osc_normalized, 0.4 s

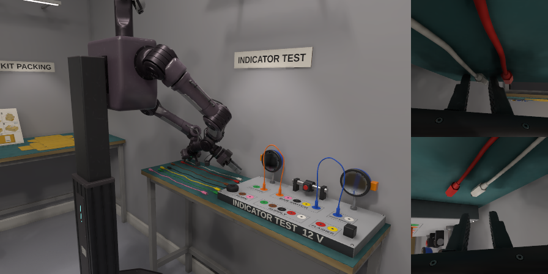R 543 -211 855, 45 -64 -61, 82 57 0, 27. L 547 212 815, 27 74 -61, -94 34 0, 26. Base. Camera -528 -1109 1316, 67 72 -21, 73 -68 1

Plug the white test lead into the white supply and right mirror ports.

[0.000, 0.000, 0.000, 0.000, 0.000, 0.000, 0.52, 0.002, 0.001, -0.002, -0.004, 0.000, 0.007, 0.97, 0.000, 0.000, 0.000]
